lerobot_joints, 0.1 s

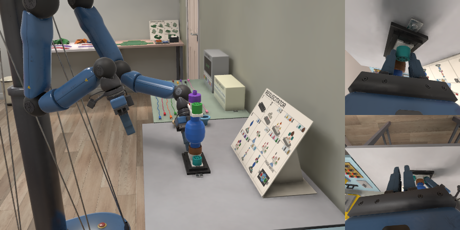R joints 15 -18 141 0 -102 -30, 356 -289 187, 33 -9 -94, -24 96 -17, 12. L joints -27 26 59 27 -60 -51, 572 -134 54, 20 -54 -82, 94 34 0, 34. Torso joints 751. Base. Camera 570 -1389 623, -6 94 -33, 100 5 -3
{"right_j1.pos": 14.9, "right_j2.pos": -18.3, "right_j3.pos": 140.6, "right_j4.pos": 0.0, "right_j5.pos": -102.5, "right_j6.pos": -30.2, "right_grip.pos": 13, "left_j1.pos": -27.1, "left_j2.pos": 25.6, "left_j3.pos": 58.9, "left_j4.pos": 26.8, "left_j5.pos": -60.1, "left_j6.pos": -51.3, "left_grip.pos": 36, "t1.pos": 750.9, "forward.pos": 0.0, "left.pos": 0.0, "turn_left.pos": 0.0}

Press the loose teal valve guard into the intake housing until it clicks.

{"right_j1.pos": 15.0, "right_j2.pos": -18.1, "right_j3.pos": 140.3, "right_j4.pos": 0.0, "right_j5.pos": -102.5, "right_j6.pos": -30.2, "right_grip.pos": 13, "left_j1.pos": -27.2, "left_j2.pos": 26.7, "left_j3.pos": 55.0, "left_j4.pos": 27.6, "left_j5.pos": -57.6, "left_j6.pos": -52.6, "left_grip.pos": 2, "t1.pos": 750.9, "forward.pos": 0.0, "left.pos": -0.1, "turn_left.pos": 0.0}
